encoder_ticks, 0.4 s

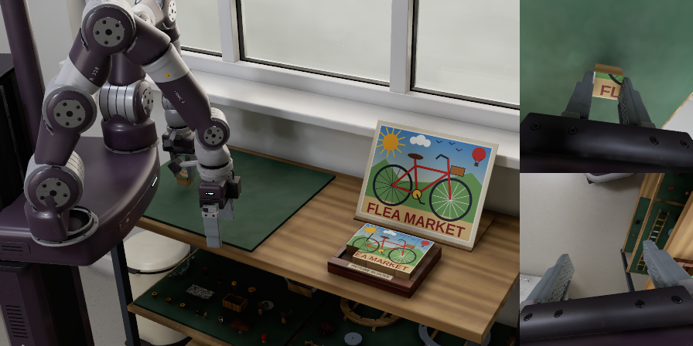R joints -22 20 0 131 0 29 22, 341 -73 251, 0 0 -100, 0 100 0, 94. L joints 86 22 56 96 -1 6 -9, 77 474 66, 0 0 -100, -97 24 0, 35. Torso joints 747. Base. Camera 739 -1333 1085, -21 85 -48, 98 21 -6
1798,2279,2051,3536,2047,2375,2299,94,3032,2299,2686,3139,2036,2115,1945,35,747,0,0,2048

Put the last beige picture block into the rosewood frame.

1797,2279,2051,3536,2047,2375,2300,94,2824,2201,2667,3267,2044,2109,1800,27,747,0,0,2048
